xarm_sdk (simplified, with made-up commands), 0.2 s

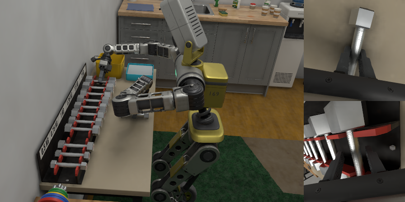R 539 -331 58, 15 64 -75, 0 -76 -65, 46. L 307 -48 17, 24 1 -97, 3 -100 0, 18. Base. Camera 223 1333 942, 0 -86 -52, -100 -3 5
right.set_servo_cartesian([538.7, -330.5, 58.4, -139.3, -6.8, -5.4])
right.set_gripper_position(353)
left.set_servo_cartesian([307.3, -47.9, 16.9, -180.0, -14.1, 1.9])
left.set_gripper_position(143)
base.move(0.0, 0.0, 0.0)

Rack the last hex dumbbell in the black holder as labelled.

right.set_servo_cartesian([537.4, -331.9, 54.0, -139.6, -6.2, -5.4])
left.set_servo_cartesian([307.2, -48.2, 18.1, -179.9, -14.0, 1.9])
left.set_gripper_position(0)
